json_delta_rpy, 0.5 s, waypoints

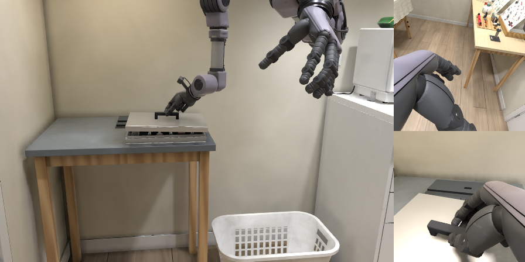R -175 -388 104, 38 -52 -76, -77 -64 6, 11, tips 16 33 124, 21 58 125, 5 58 125, -12 43 56, -28 40 51. L 370 293 370, 50 -42 -76, -49 -86 16, 96, tips 15 12 123, 26 -105 124, 5 -106 125, -16 -106 122, -40 -102 103. Base. Camera 970 504 439, -80 -53 -28, -55 84 1

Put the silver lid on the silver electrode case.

{"right": {"position": {"x": 0.3, "y": -0.1, "z": -6.8}, "rotation": {"roll": -1.7, "pitch": 1.5, "yaw": 0.8}, "grip": 0.00, "thumb": {"thumb_x": 2.7, "thumb_y": 18.8, "thumb_z": -6.9}, "index": {"index_x": -0.9, "index_y": -11.2, "index_z": -3.9}, "middle": {"middle_x": 0.0, "middle_y": -8.4, "middle_z": -3.7}, "ring": {"ring_x": 0.1, "ring_y": 0.1, "ring_z": 0.0}, "little": {"little_x": 0.2, "little_y": 0.1, "little_z": -0.1}}, "left": {"position": {"x": -0.1, "y": -0.2, "z": -0.1}, "thumb": {"thumb_x": 0.0, "thumb_y": -0.1, "thumb_z": 0.0}, "index": {"index_x": 0.0, "index_y": 0.1, "index_z": 0.0}, "middle": {"middle_x": 0.0, "middle_y": 0.1, "middle_z": 0.0}}, "base": {"forward": -0.3, "left": -0.4, "turn_left": 0.0}}
